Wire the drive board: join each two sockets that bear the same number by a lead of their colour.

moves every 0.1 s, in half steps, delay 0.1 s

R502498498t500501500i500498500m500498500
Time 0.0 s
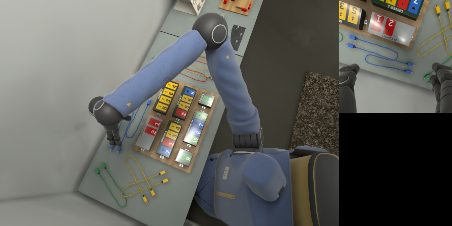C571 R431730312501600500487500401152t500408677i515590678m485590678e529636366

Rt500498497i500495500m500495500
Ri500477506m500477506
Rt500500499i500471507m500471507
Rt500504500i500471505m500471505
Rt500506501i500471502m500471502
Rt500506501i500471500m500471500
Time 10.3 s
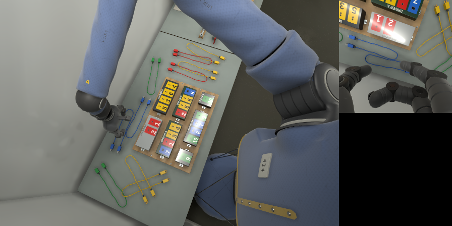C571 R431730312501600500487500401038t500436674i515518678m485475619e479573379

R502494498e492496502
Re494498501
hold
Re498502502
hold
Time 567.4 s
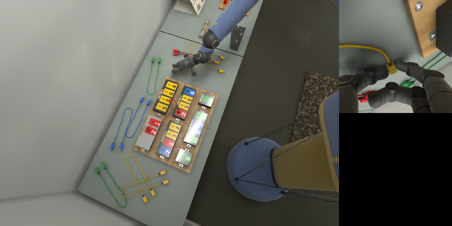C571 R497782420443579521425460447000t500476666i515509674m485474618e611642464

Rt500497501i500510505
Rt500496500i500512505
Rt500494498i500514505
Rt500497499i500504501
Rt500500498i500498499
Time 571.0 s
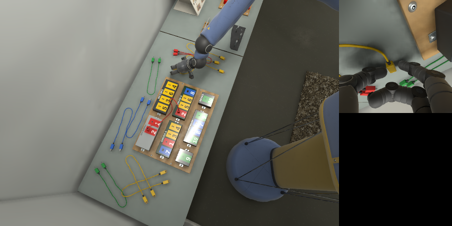C571 R496781419450580532421472446001t500471669i515515678m485474618e603644460

Ri500499501
hold
Ri500498502
R502502498498502500500i500498502e498498500
R500500498493502506500e504498501
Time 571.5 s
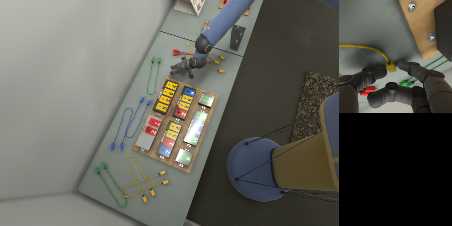C571 R495781419450581532421471446000t500471669i515514678m485474618e602644460

R500502498i500500501
R502504498i500503500
R502506498i500506499
Ri500508499
Ri500509500
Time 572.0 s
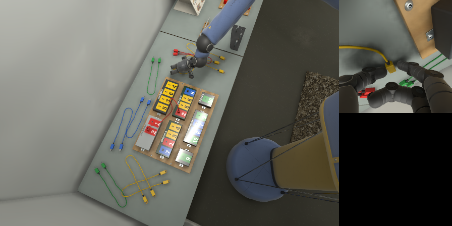C571 R495781419448580529421468448000t500471669i515513677m485474618e603643461

Ri500510502
Rt500501497i500492498
Rt500499497i500483493
Rt500497497i500483493
Rt500499500i500484493
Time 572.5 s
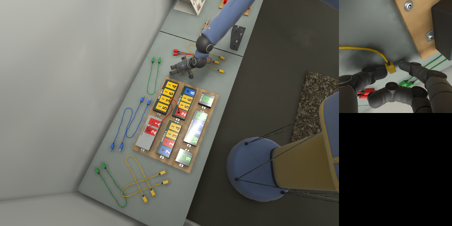C571 R495782419448580529421468448000t500472666i515512675m485474618e603643460

Rt500501502i500485492
Ri500485491
Rt500502502i500485491
Rt500505499i500485490
Rt500507497
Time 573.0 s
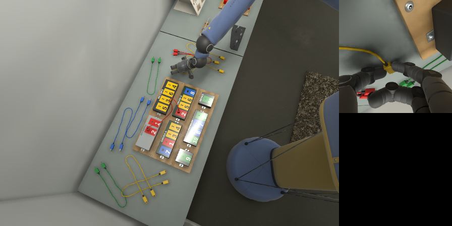C571 R495782419448580530421468448000t500470668i515501669m485474618e603643460

Rt500509496
Ri500486490
Rt500510496
Rt500510496
Rt500501501i500507505
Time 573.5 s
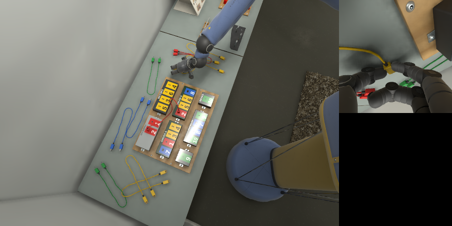C571 R495782419448580530421468448000t500471667i515500668m485474618e603643460

Rt500503501i500509506
Rt500504500i500511506
R502498498t500506498i500511506
Rt500504497i500509505
Rt500501497i500505504
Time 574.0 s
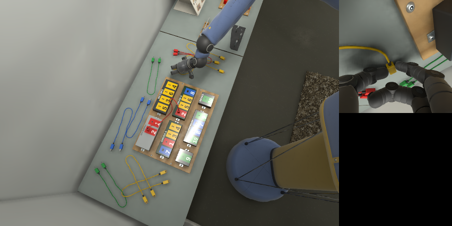C571 R495782419448580529421468448000t500475667i515509673m485474618e603643460

Rt500497501i500502503
Rt500496503i500499503
Rt500496503i500497502
Rt500497502i500496501
Ri500496500
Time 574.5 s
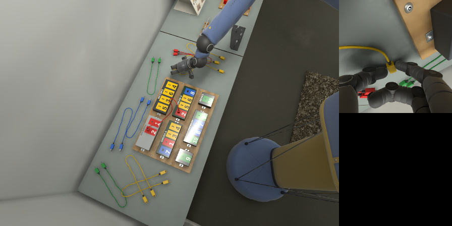C571 R495781418448580529421468448000t500472668i515508676m485474618e603643461

Rt500499501i500497499
Ri500498498
R502504502502498500500i500499497
R507506503502492498500i500501497
R509508504502486498500
R509508502502488498500t500500499
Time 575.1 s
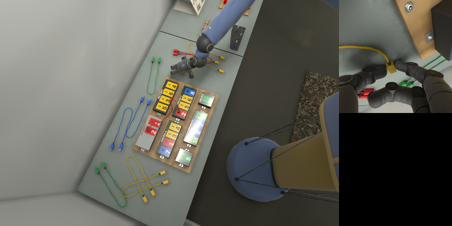C571 R495782419448580528422468446000t500471669i515509674m485474618e604643461

Rt500501498i500496500
Rt500499498i500492501
Rt500500497
R506506499t500499501
R506502499502498500500i500495500
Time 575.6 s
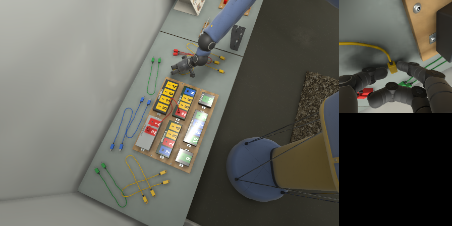C571 R496782419447581525425468442000t500472666i515511675m485474618e605642462

R504496501t500499503i500495499
hold
hold
Rt500500501
Ri500496499
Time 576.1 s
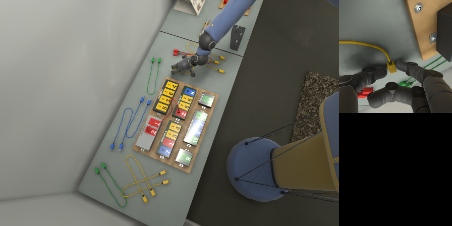C571 R496781419446581525425468442000t500471668i515509676m485474618e606641462

Rt500507500i500504501
Ri500510500
Ri500508499
Ri500508499
Ri500505501
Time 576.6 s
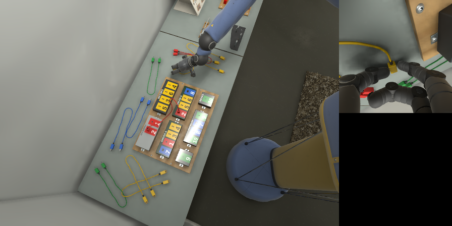C571 R496782419447581525425469442000t500477669i515515676m485474618e606642462

R501494496i500503502
Ri500501503
hold
hold
hold
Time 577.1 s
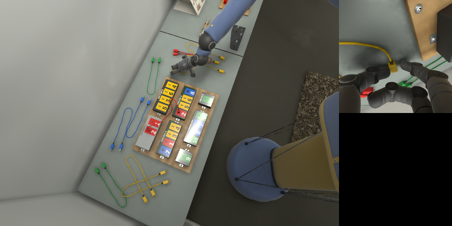C571 R496781419447581525425469442000t500478669i515519678m485474618e606642462

R506496501491502506500
R511494502482504512500
R511496502486502511500
R504502497
R499504496498500502500
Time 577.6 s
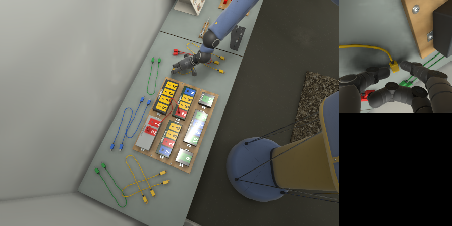C571 R497781419443579519426460446000t500478669i515519678m485474618e611641464

R499504496
Rt500499500
R502500498t500498500
hold
Rt500498500
Rt500497500i500498500
Rt500498500i500495499
Rt500498500
Ri500495498
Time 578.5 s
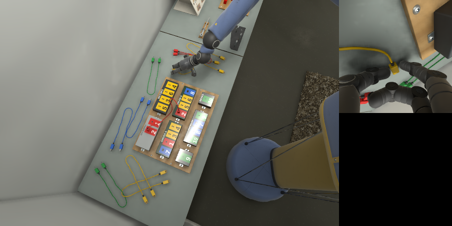C571 R497782419442579519426459446000t500478667i515516678m485474618e611642464

Rt500499499
hold
Rt500501499
Rt500501500
hold
Rt500501501
hold
hold
Rt500500501
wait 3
Rt500499499
Rt500498499
Rt500497499
Rt500499500
Rt500502500i500494498
Rt500505499i500493497
Rt500505499
Rt500502500
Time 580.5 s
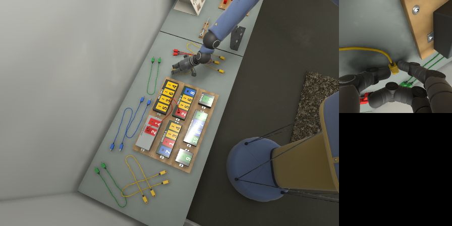C571 R497782419442579519426459446000t500480666i515513676m485474618e611642464

Ri500495498
Rt500499499
Rt500498499
Rt500497499
Rt500498499
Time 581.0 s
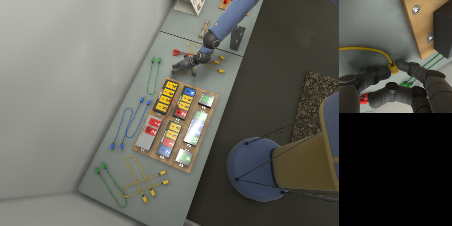C571 R497782419442579519426459446000t500479665i515512675m485474618e611642464

Rt500500499
Rt500502501
hold
hold
Rt500502501
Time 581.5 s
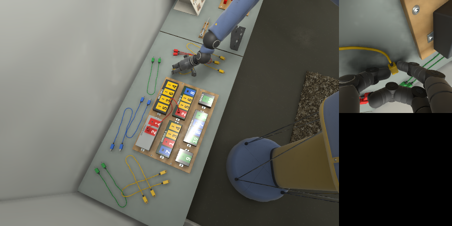C571 R497782419442579519426459446000t500479666i515511675m485474618e611642464

Rt500503500
R502494498t500503499
R502492498
R502488498t500500499
R504486499t500499499
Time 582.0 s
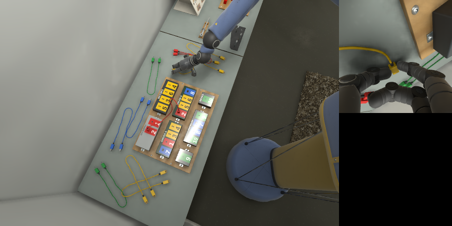C571 R497782419442579519426459446000t500481666i515511675m485474618e611642464

R502484500t500498499
R502484500t500498499i500496498
R502488498t500500499i500495498
Rt500502499
hold
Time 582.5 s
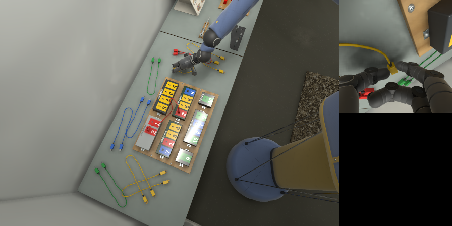C571 R497779419442579519426459446000t500478665i515509674m485474618e612640465

R502496498
R502494498
R502480498500498500500e500490502
R501464496500494498500e507480507
R502448491501482494500e519470512
R503440487502468489500e526466515
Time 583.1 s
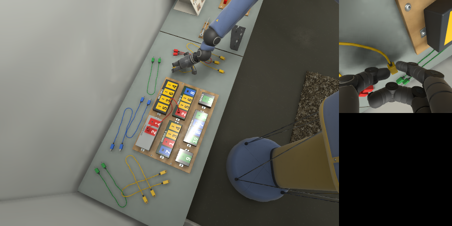C571 R497776419442580518427460445000t500478665i515509674m485474618e613638466

R502444481500458488500e526464515
R503456473500456490500e518472511
R502466469500456492500
R501474465499454494500
R500480461497454496500
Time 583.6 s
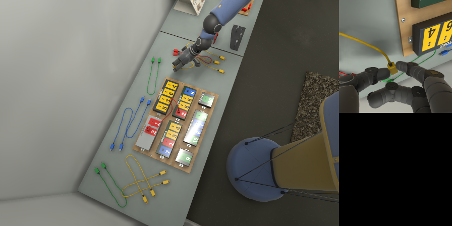C571 R497764413446584500447466423000t500478665i515509674m485474618e619630469

R503486463498454498500
R504490460498454500500
R504494458496454501500
R503496454495456503500e487496497
R501498455495456507500
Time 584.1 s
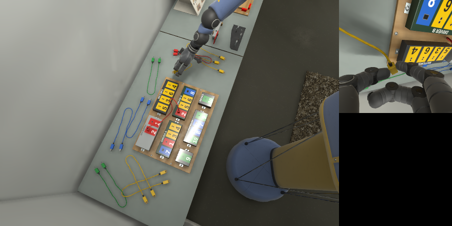C571 R498762403452585477482464408000t500478665i515509674m485474618e619629470

R502500451496458509500
R505506446496460509500
R503510453496472509500
R503514467497484505500
R502508481498492502500
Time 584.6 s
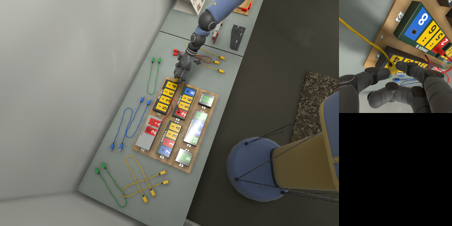C571 R498763390458580458516461409000t500478665i515509674m485474618e615630468

R502500489
hold
hold
R502502500
R502510498500502498500
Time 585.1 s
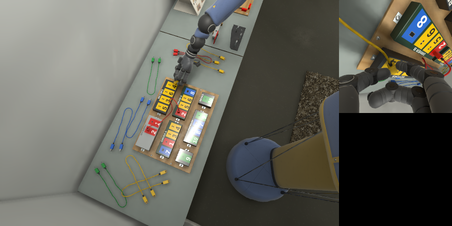C571 R499765388458579455520460410000t500478665i515509674m485474618e614631467

R502512498498502498500
R502512498498500498500
R502512500
R500510498500500498500
R502508498
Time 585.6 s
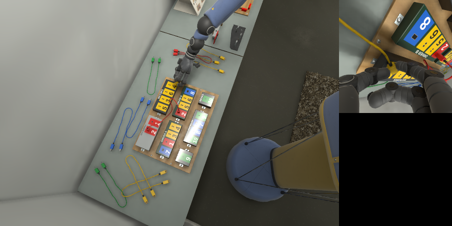C571 R499768388459579455519459411000t500478665i515509674m485474618e613633467

R502504498
R502504498
R502502498
R502504498t500502501
R502506498t500504501
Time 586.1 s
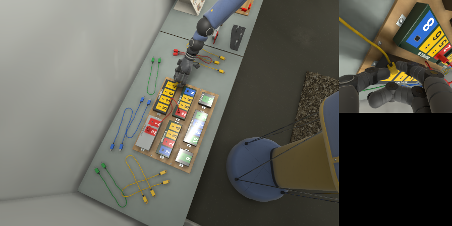C571 R498770388460579454519458411000t500478665i515509674m485474618e612634466

R502506498t500505500
R504508497t500506500
R503508495
Rt500505499
Rt500503499
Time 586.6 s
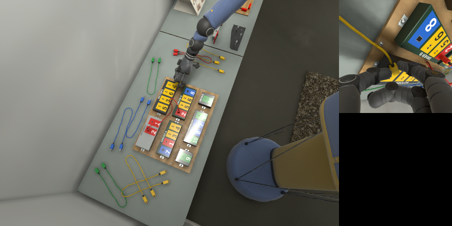C571 R498771389460580455519459411000t500482665i515512675m485474618e611634466

Rt500502499
Rt500499499
R504506491505500503500t500498500i500495499
R504506491509500506500t500498500i500496499e493500497
R505506493514502507500
R503508493516500507500
R503508495516500509500
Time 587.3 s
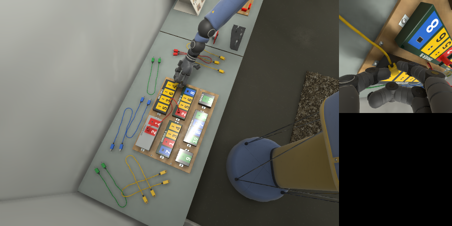C571 R498771388457580459520465409000t500479665i515510674m485474618e611633466

R504508497516500507500i500499500
R502508498511500504500
Rt500499500i500498500
R500508500502502502500
hold
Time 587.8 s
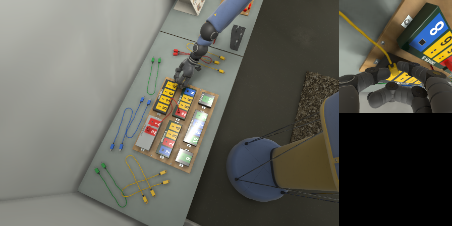C571 R499771387453582467522474406000t500479665i515511673m485474618e611634466

Ri500498500
hold
R500504498
R502498498
R502494500
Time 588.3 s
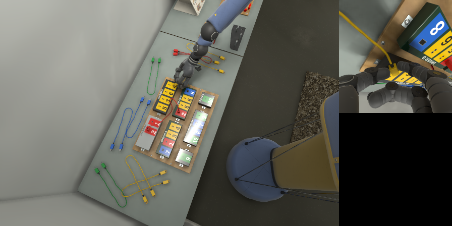C571 R499771388453582467521474406000t500478665i515512673m485474618e611634466

R502490500i500499500
R500488498
R501484496i500499500
hold
R504492499
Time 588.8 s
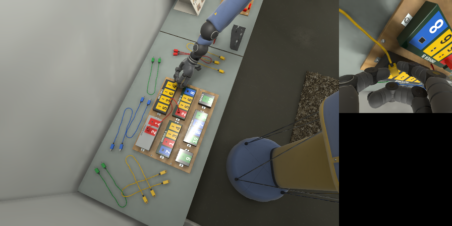C571 R498769388452582467521475406000t500478665i515511673m485474618e612633466

hold
Rt500499500
hold
hold
Ri500499500
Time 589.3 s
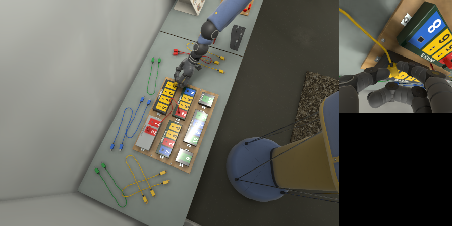C571 R499769388452582468521475406000t500477665i515511674m485474618e612633467

hold
R502496498
R500488500498504498500
R497476505493510497500
R496474509485520497500
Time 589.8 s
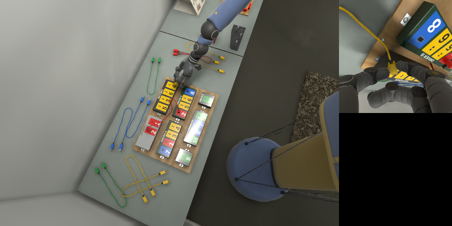C571 R499768388452582468520474405000t500477665i515510674m485474618e613632467

R494480509478530494500
R494490509474536491500
R494492511473538489500e509506502
R494496511472536491500e509504502
R494496511472536491500
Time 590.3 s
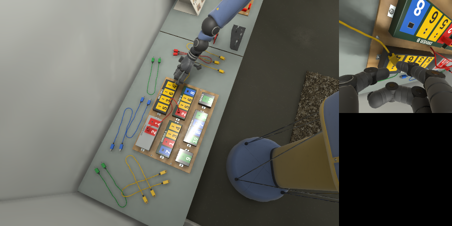C571 R497765391449579466493457410000t500477665i515510674m485474618e617633468

R496498511471536490500
R494496511471536490500
R496500511469536490500
R494500511469536490500
R494508511474532491500
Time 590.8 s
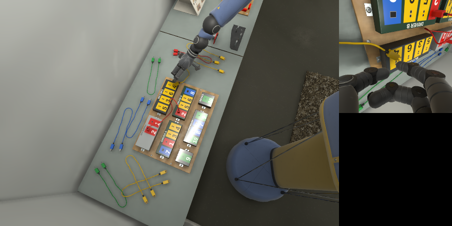C571 R494765394445575463461438432000t500477665i515510674m485474618e620634469

R492514510480524494500
R495512505487514497500
R500504502
hold
hold
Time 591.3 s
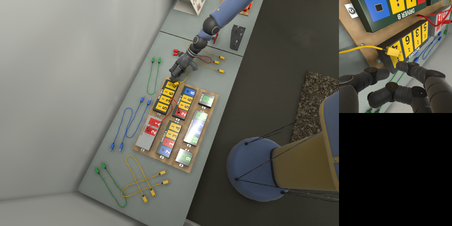C571 R493767397443573462446432451000t500477665i515510674m485474618e620637469

R505488495507492505500
R509480492512482510500
R512480489519476514500
R514486487522472518500
R514490487522470520500e498494500
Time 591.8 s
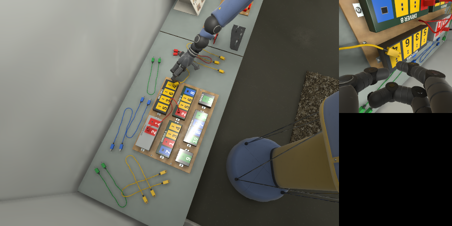C571 R494765396442572461457433440000t500477665i515510674m485474618e622636469

R512494489522468520500
R512494489522468520500
R514496487522470520500
R514496487522470520500
R514496487524470520500
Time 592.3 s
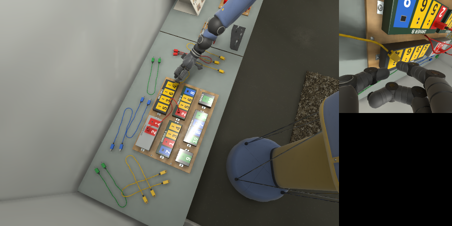C571 R497764393441569459488442420000t500477665i515510674m485474618e623634470

R514498487524470520500
R514502487522472520500
R512512489520476516500
R511516492515480515500
R507510494508488509500
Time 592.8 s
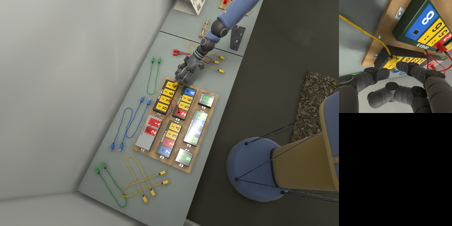C571 R500765390440567457519460410000t500477665i515510674m485474618e624635470

R504502497503496504500
hold
hold
Rt500502502i500508504
hold
Rt500502502
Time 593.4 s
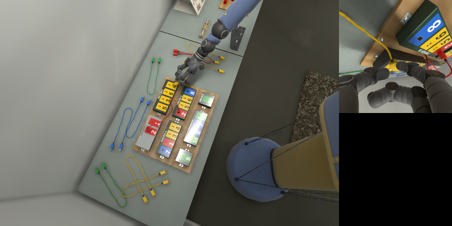C571 R501767390439566456525464410000t500477665i515511674m485474618e623636470

Rt500501502
hold
Rt500500501
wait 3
R499504496492498502500t500501499
R495512495487496505500
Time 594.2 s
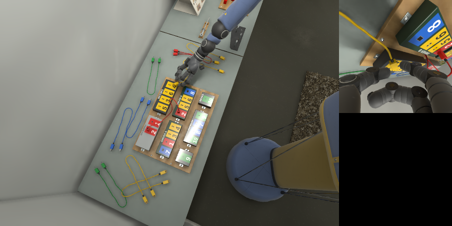C571 R501767390439566456525463410000t500478668i515518678m485474618e623636470

R495514495489496504500
R495510495
R499506494
R501504496
R502500498
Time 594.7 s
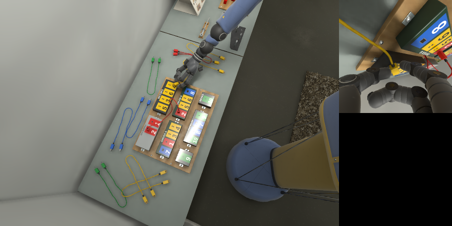C571 R499770389439562450528458414000t500480667i515518678m485474618e621639469

Rt500499499
Rt500497499
Rt500496499
Rt500496499
Rt500498499
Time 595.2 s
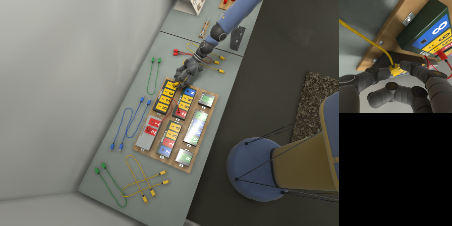C571 R499771389439562450528458414000t500478665i515518678m485474618e621639469

Ri500496501
Rt500503500i500491496
Rt500506501i500491497
Rt500506501i500491496
Rt500503501i500491496
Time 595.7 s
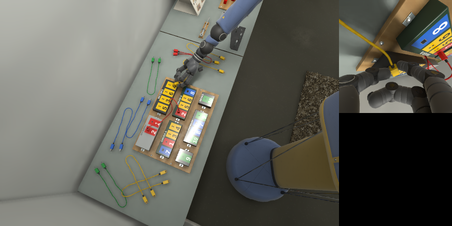C571 R499771389439562450528458414000t500480665i515511676m485474618e621639469

Rt500501501
Rt500499500
Rt500499499
Rt500498499
hold
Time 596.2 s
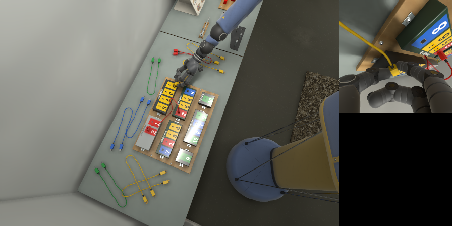C571 R499771389439562450528458414000t500479666i515510675m485474618e621639469

hold
R502492498
R502488498t500502501
R502482498t500505500
R502480498t500507499e500490502
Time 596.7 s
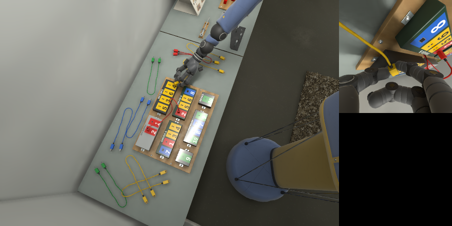C571 R499770389439562450528458414000t500478666i515508674m485474618e622639469

R502476498t500509498e500488502
R503476495t500509497
R504484497t500507497
Rt500504498
hold
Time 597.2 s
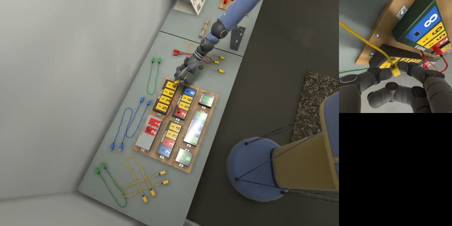C571 R499765389439562451528458414000t500482666i515511675m485474618e623636470

hold
R502496498
hold
R502482498495504497500
R503460495488510490500
R504448491478518484500
R505454483471524477500
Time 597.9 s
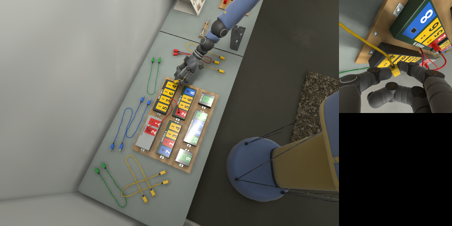C571 R499762389439562450523454414000t500482666i515511675m485474618e625635470

R506464480464530473500
R506470478461532469500
R508478478461532469500
R505482474463532469500
R507486474463532469500e494498499
